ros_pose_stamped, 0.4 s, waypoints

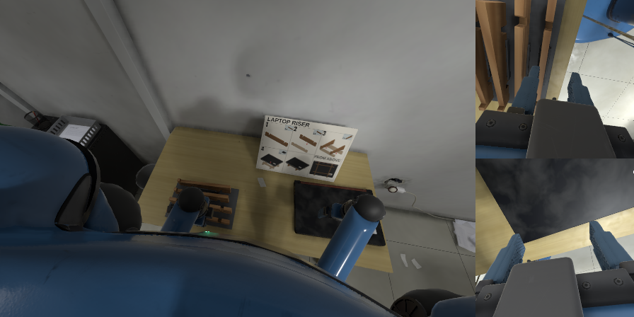R 353 -299 910, 10 -4 -99, 0 -100 4, 94. L 206 193 910, 0 0 -100, -99 -12 0, 42. Base. Camera 96 22 1632, 49 15 -86, 29 -96 0
right_pose: {position: {x: 0.3526, y: -0.2993, z: 0.9105}, orientation: {x: 0.999, y: -0.001, z: 0.050, w: 0.019}}
right_gripper: {position: 0.0940}
left_pose: {position: {x: 0.2065, y: 0.1930, z: 0.9097}, orientation: {x: 0.749, y: -0.662, z: 0.000, w: 0.002}}
left_gripper: {position: 0.0425}
base: {forward: 0.0000, left: 0.0000, turn_left: 0.000}

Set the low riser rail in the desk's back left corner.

right_pose: {position: {x: 0.3520, y: -0.3008, z: 0.9102}, orientation: {x: 0.999, y: -0.001, z: 0.051, w: 0.018}}
left_pose: {position: {x: 0.2058, y: 0.1914, z: 0.9103}, orientation: {x: 0.749, y: -0.662, z: 0.000, w: 0.001}}
base: {forward: 0.0190, left: 0.0332, turn_left: -0.004}
